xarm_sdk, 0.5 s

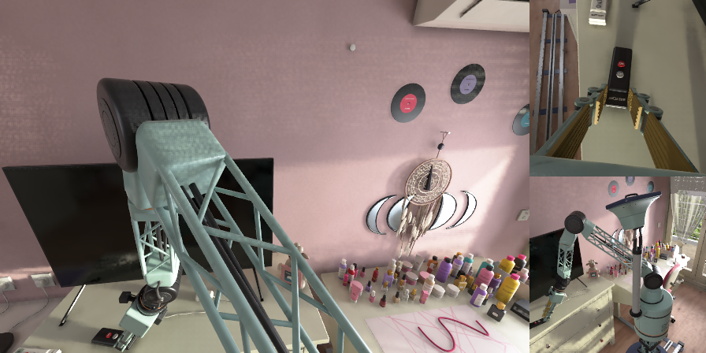R 495 695 233, 7 57 -82, 99 -11 0, 42. Base. Camera 73 212 978, 94 2 -34, 2 -100 0
arm.set_servo_cartesian([494.5, 695.3, 233.4, 179.9, -34.8, 83.5])
arm.set_gripper_position(205)
base.move(0.0, 0.0, 0.0)

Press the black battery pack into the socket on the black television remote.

arm.set_servo_cartesian([494.4, 695.8, 229.8, 179.9, -34.9, 83.5])
arm.set_gripper_position(278)
base.move(-0.1, 0.0, 0.0)
